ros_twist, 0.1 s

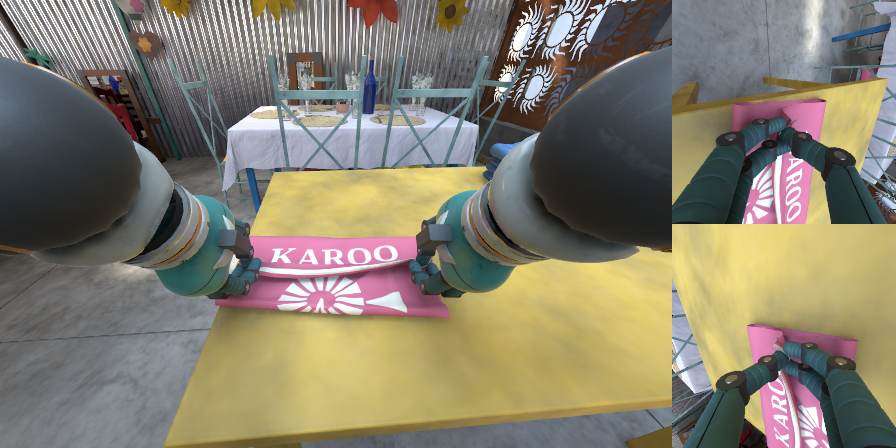R 418 -121 840, 58 1 -82, -82 1 -58, 0, tips 0 -4 146, 12 7 146, -12 5 147. L 416 123 835, 56 -1 -83, 83 -1 56, 0, tips 0 5 145, 12 -6 147, -12 4 143. Base. Head 0 35. Camera 196 0 1059, 82 0 -57, 0 -100 0

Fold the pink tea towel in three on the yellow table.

right_twist: {linear: {x: 0.000, y: -0.002, z: -0.004}, angular: {x: 0.00, y: 0.00, z: 0.00}}
right_gripper: {position: 0.000}
right_thumb: {thumb_x: 0.000, thumb_y: 0.000, thumb_z: 0.000}
right_index: {index_x: 0.000, index_y: 0.000, index_z: 0.000}
right_middle: {middle_x: 0.000, middle_y: 0.000, middle_z: 0.000}
left_twist: {linear: {x: -0.010, y: 0.000, z: -0.009}, angular: {x: 0.00, y: 0.00, z: 0.00}}
left_gripper: {position: 0.000}
left_thumb: {thumb_x: 0.000, thumb_y: 0.000, thumb_z: 0.000}
left_index: {index_x: 0.000, index_y: 0.000, index_z: 0.000}
left_middle: {middle_x: 0.000, middle_y: 0.000, middle_z: 0.000}
cmd_vel: {linear: {x: 0.000, y: 0.000}, angular: {z: 0.00}}
head: {pan: 0.00, tilt: 0.00}
